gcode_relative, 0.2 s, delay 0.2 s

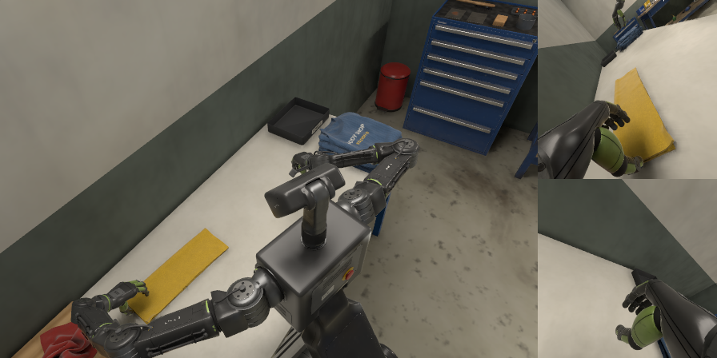R 405 -339 201, 20 -7 -98, 93 -31 21, 31, tips 15 24 124, 21 70 125, 4 70 125, -13 71 122, -28 73 109. L 458 428 60, 5 -17 -99, -24 96 -17, 62, tips 15 -8 124, 21 -85 125, 4 -85 125, -13 -85 121, -27 -88 109. Base. Camera -336 425 1294, 53 -43 -73, -68 -74 -6

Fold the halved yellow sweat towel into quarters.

T1 G91 G1 X0.0 Y0.0 Z0.0 A0.0 B0.0 C0.0 S31.5
T2 G91 G1 X0.0 Y0.0 Z0.0 A0.0 B0.0 C0.0 S62.6
